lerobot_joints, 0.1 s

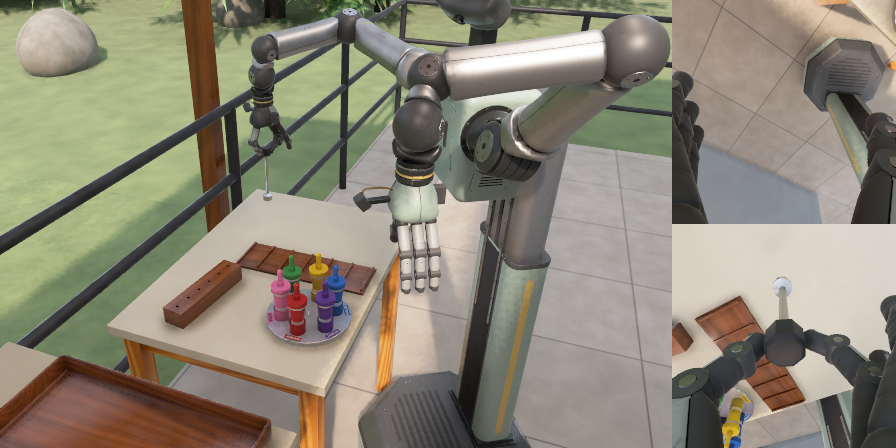R joints 124 59 -128 95 -81 15 -97, 517 -433 277, 0 -1 -100, -79 -62 1, 24, tips 0 -21 144, 23 78 145, 0 21 146, -23 78 145. L joints 15 137 -6 125 -70 43 -146, 336 447 438, 0 0 -100, 0 -100 0, 126, tips 0 76 145, 23 -74 147, 0 -74 147, -23 -74 147. Torso joints 790. Base. Camera 605 1230 974, -16 -85 -50, -98 18 1
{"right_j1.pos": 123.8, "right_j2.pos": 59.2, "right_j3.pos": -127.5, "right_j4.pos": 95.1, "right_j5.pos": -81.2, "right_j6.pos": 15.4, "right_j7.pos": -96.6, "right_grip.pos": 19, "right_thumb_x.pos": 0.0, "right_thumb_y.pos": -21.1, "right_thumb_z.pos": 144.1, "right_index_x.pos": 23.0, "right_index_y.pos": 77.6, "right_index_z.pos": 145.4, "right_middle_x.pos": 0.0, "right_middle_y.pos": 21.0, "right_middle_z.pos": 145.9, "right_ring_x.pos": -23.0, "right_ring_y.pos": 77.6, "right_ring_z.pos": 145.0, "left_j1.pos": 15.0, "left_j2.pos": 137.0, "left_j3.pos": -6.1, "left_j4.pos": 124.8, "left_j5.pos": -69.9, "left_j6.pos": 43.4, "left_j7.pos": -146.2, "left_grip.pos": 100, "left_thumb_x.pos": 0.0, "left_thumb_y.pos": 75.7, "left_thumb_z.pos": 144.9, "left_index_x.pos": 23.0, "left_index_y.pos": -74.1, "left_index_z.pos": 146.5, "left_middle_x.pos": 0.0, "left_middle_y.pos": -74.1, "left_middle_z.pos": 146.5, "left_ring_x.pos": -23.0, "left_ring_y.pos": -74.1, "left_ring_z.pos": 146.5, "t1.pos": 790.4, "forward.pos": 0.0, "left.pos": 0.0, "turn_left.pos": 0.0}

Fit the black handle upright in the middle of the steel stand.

{"right_j1.pos": 126.7, "right_j2.pos": 55.6, "right_j3.pos": -128.0, "right_j4.pos": 101.7, "right_j5.pos": -80.0, "right_j6.pos": 17.6, "right_j7.pos": -94.5, "right_grip.pos": 8, "right_thumb_x.pos": 0.0, "right_thumb_y.pos": 3.2, "right_thumb_z.pos": 132.8, "right_index_x.pos": 23.0, "right_index_y.pos": 77.4, "right_index_z.pos": 145.5, "right_middle_x.pos": 0.0, "right_middle_y.pos": -15.5, "right_middle_z.pos": 127.1, "right_ring_x.pos": -23.0, "right_ring_y.pos": 77.4, "right_ring_z.pos": 145.1, "left_j1.pos": 15.0, "left_j2.pos": 136.9, "left_j3.pos": -6.1, "left_j4.pos": 124.8, "left_j5.pos": -69.9, "left_j6.pos": 43.4, "left_j7.pos": -146.2, "left_grip.pos": 100, "left_thumb_x.pos": 0.0, "left_thumb_y.pos": 75.7, "left_thumb_z.pos": 144.9, "left_index_x.pos": 23.0, "left_index_y.pos": -74.1, "left_index_z.pos": 146.5, "left_middle_x.pos": 0.0, "left_middle_y.pos": -74.1, "left_middle_z.pos": 146.5, "left_ring_x.pos": -23.0, "left_ring_y.pos": -74.1, "left_ring_z.pos": 146.5, "t1.pos": 790.3, "forward.pos": 0.0, "left.pos": 0.0, "turn_left.pos": 0.0}
